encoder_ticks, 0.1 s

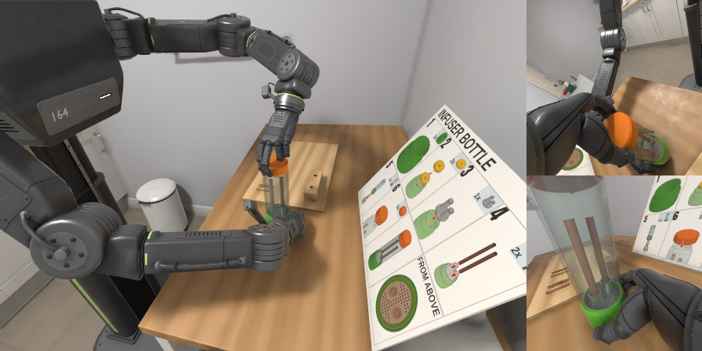R joints 33 6 -32 53 82 -59 -20, 517 42 17, -46 61 -64, 80 60 0, 60, tips 14 1 104, 20 75 105, 5 73 105, -9 36 47, -19 36 42. L joints 85 30 -99 81 123 -61 -70, 511 47 184, 0 -1 -100, 32 95 -1, 55, tips 14 -3 104, 20 -71 106, 5 -71 106, -8 -36 47, -18 -35 43. Torso joints 786. Base. Camera 621 -419 471, -24 80 -55, 97 23 -8
2420,2113,1680,2649,2976,1371,1815,60,14,1,104,20,75,105,5,73,105,-9,36,47,-19,36,42,3020,2391,926,2966,3453,1349,1250,55,14,-3,104,20,-71,106,5,-71,106,-8,-36,47,-18,-35,43,786,0,0,2048

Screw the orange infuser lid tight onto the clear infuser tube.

2421,2112,1680,2647,2978,1369,1813,63,14,-1,104,20,76,105,5,74,105,-9,36,46,-18,36,42,3020,2390,926,2965,3453,1347,1248,58,13,-3,104,20,-73,106,5,-73,106,-8,-35,47,-18,-34,43,786,0,0,2048
